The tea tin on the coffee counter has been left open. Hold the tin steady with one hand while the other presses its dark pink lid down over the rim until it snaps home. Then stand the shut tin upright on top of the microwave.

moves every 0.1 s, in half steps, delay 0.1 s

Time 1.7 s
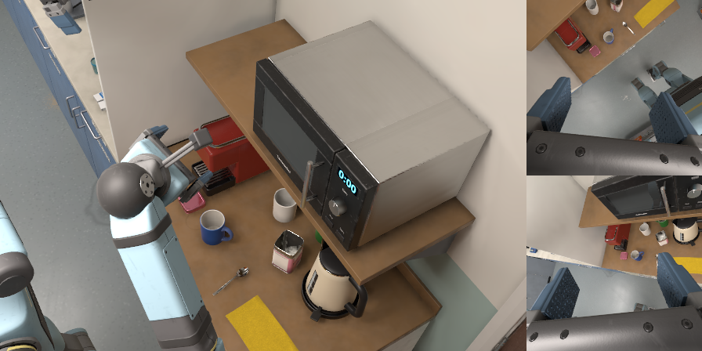C552 R474691407532553578572540443094e489747319 L416693500543590498473511404094e324713530

hold
R503510502 L502510501
R507526507500500497500 L504526505500498500500
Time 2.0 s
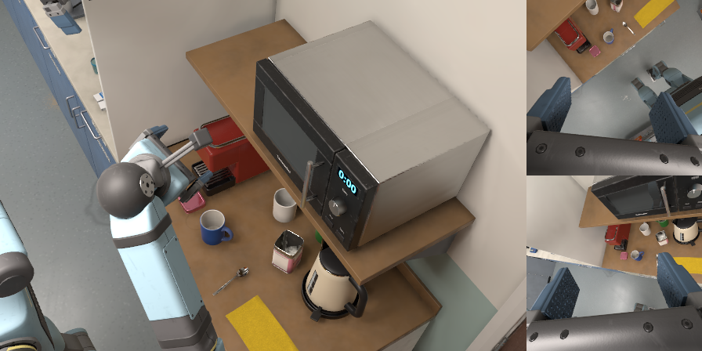C552 R474692407532553578572540443094e490747319 L416694500543590498473511404094e324714531

R513546516 L508550510501494498500
R517566524501500496500 L511572515501494498500
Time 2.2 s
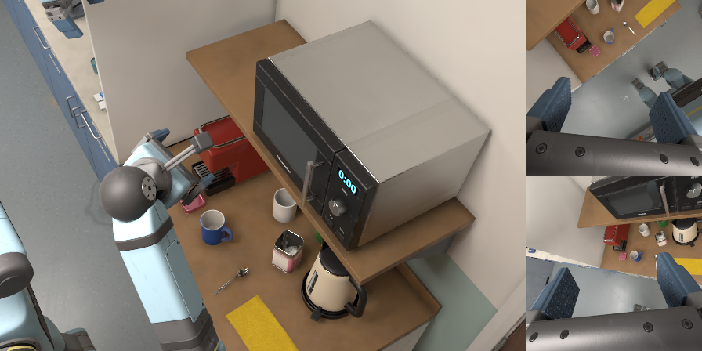C552 R475696408533553578573539443094e491750318 L417699501544590500475512404094e323716533

R520582527500500493500 L515588520498492499500e480532532
R524592529500500493500 L515598520498490499500e478534531
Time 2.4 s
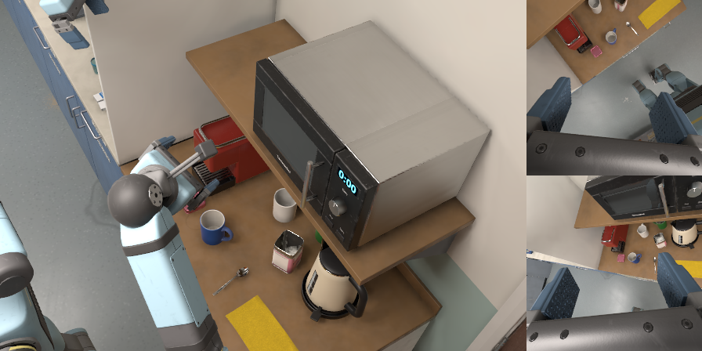C552 R477705411535552578574537443094e493756316 L419709503544590500478511403094e321720537

R524598529500500493500 L515600518501490498500e481538533
R522598528500500493500 L515602518501490498500e485538531
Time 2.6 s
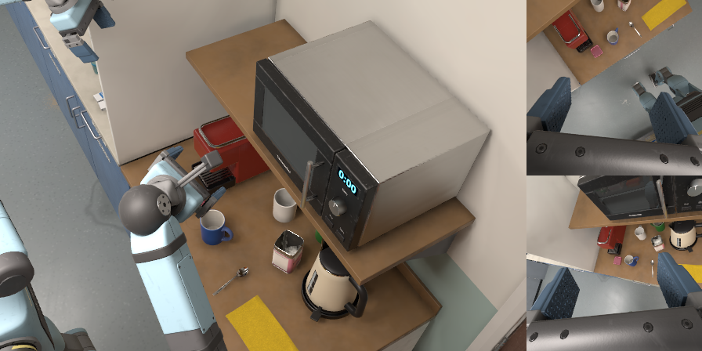C552 R480716415536551578575535443094e495763314 L420720505545589503482512402094e319724540

R522598528502500494500 L515604518500490497500e487536530
R522600528501500496500 L513604519498490499500e488536528
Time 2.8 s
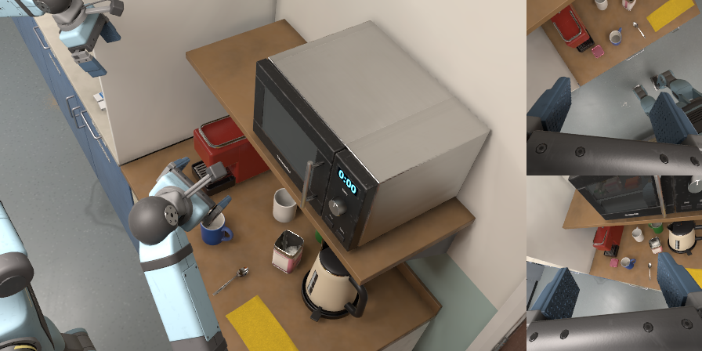C552 R482727418537549579575533443094e496769312 L422731507546589504486512402094e317728544

R522600528499498494500 L513604519498490499500e493534524
R522598528500498493500 L515604518500490497500e494534523
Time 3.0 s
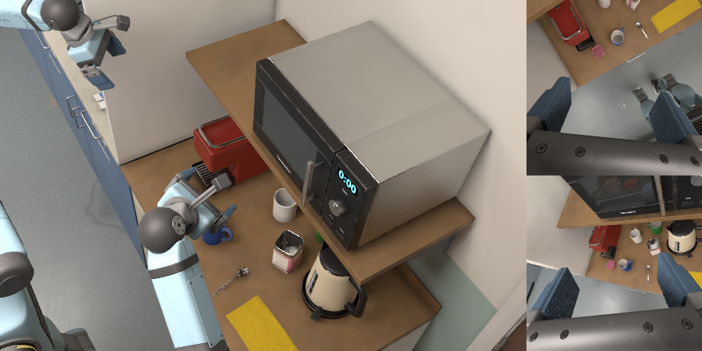C552 R485738421538549579576532444094e496776309 L424743509546589506489512401094e316732547

R520598527500498493500 L515602518500490497500e498532520
R522598525500498493500 L515602518500490500500e501530520
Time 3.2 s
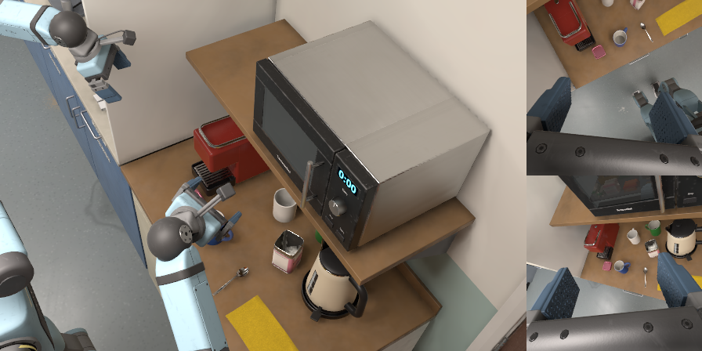C552 R487749424539547579578530444094e497782308 L425755511546588507494512401094e316735549

R522598525500498493500 L515604518498490499500e503530520
R522600525500498493500 L515604518500488497500e505530518
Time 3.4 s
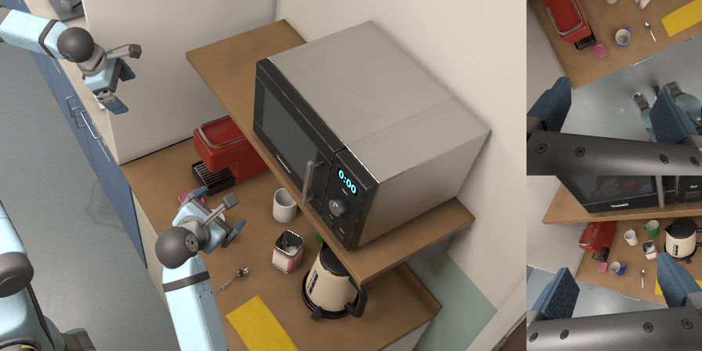C552 R490760427539546580579527445094e497788306 L427766513546588509498511401094e316739551

R520600527500498493500 L513602519500488497500e507530517
R520600527500498493500 L515602518500490497500e513528516
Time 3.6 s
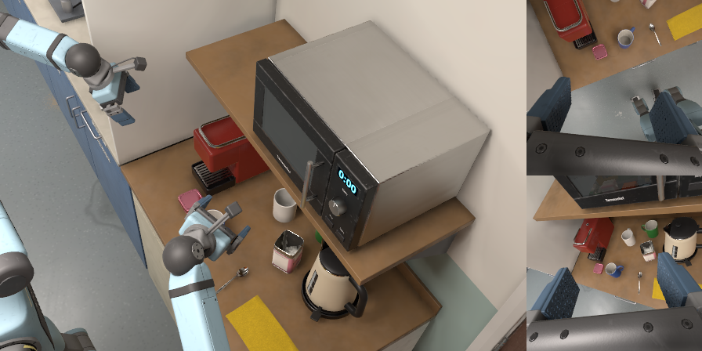C552 R492772430540545580580525446094e496794305 L429778515547588511502511401094e317742553

R520598527500498493500 L515604518500490497500e516528516
R522600525500498493500 L515604518498488499500e518528515
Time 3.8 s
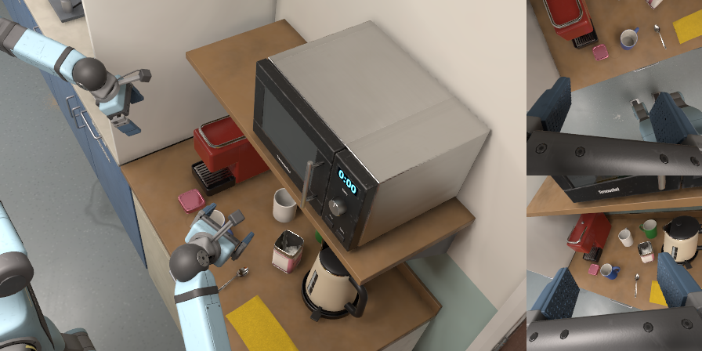C552 R494782433541543580581523446094e496799305 L430789517547587512506511401094e319745555

R523600526500498493500 L516602519498488496500e522528513
R522598528500498493500 L516602519498488496500e526534516
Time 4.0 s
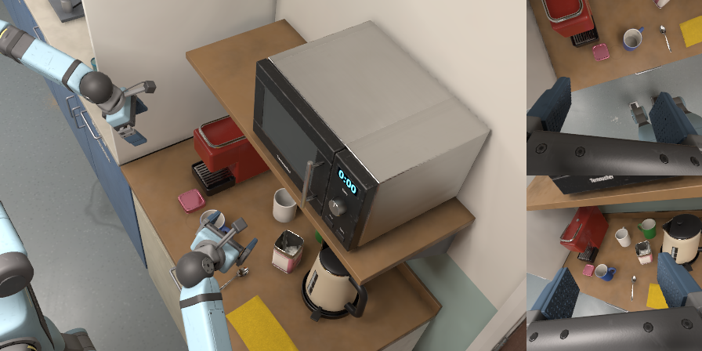C552 R497794436541542581582521447094e495805305 L432801519548587514511510401094e321748556

R522598528500498493500 L515602520500488497500e528554522
R522598528502498494500 L517602521500488497500
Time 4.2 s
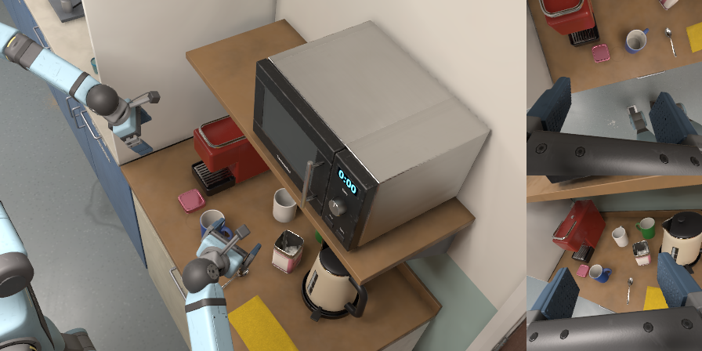C552 R499805439542541581583518448094e495811306 L434812521548586516516509402094e324754559

R522600528502498494500 L517602521499488494500
R522598528501498491500e491552513 L518602520499488494500e529556518
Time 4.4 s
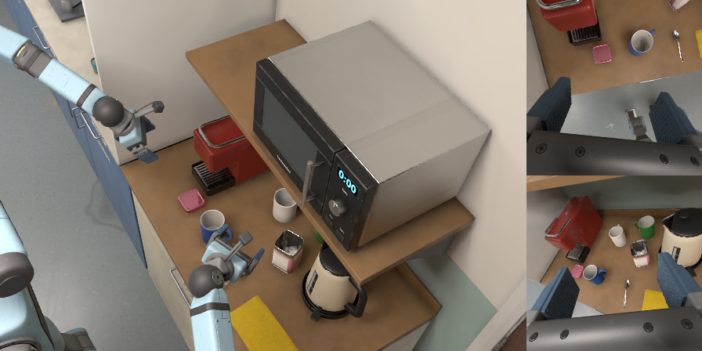C552 R502816442542539582584517449094e494818307 L436824524549586518521508403094e328759561

R522598528501500491500e491548516 L518602520499488494500e532564517
R524596529500500493500 L517602521499488494500
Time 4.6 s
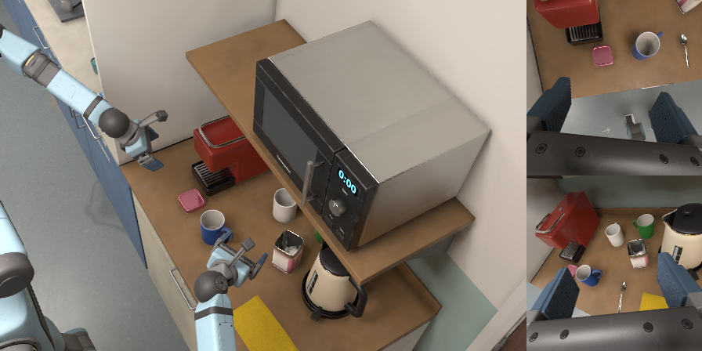C552 R504827445543537582585514449094e493823308 L438835526549585520526508404094e331766563

R523594531500500493500 L517600521499488494500
R524590529500500493500 L519594521499488494500e533544506
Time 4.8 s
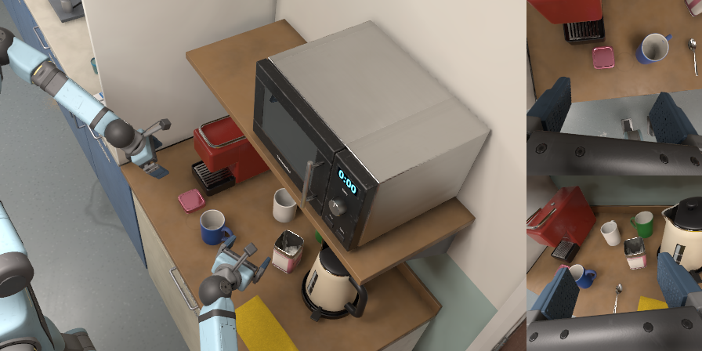C552 R507837448544536582585512449094e491829311 L440846528550584522530506405094e335772564

R522584528502500494500e462596530 L518588520499488494500e532542503
R520576527502500494500e433640536 L516580519499490494500e528544502
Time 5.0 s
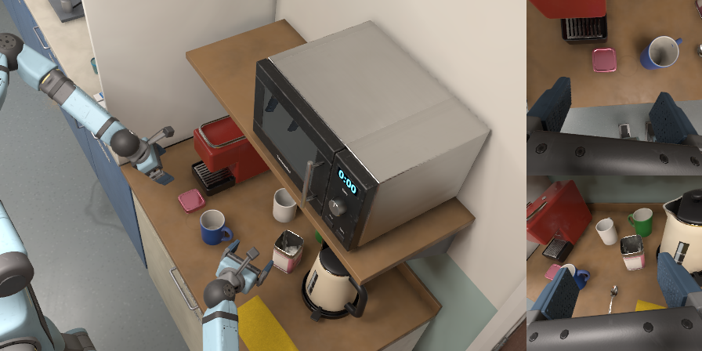C552 R509846452545535582586510449094e488839314 L442856530551583523535505406094e339777564

R519574525501502496500e413652544 L515576518499490494500e526544501
R522578528499502494500e396648557 L517580521500490493500e529548501
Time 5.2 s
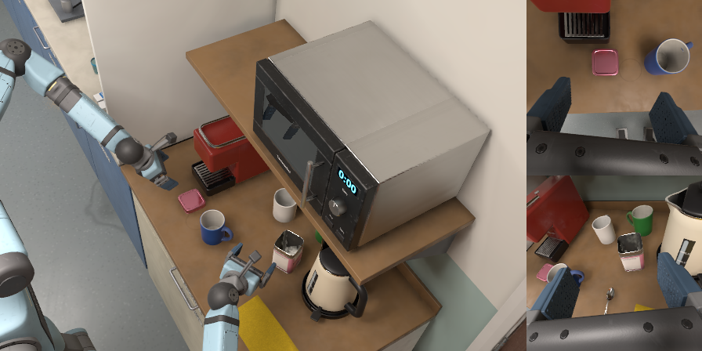C552 R511855455545534582586508449094e479855319 L444865532551582525538504408094e342782564

R527588531500504493500e383636569 L520592524500488493500e531558497
R530594533503504492500e384614578 L520594524500488493500e532562496
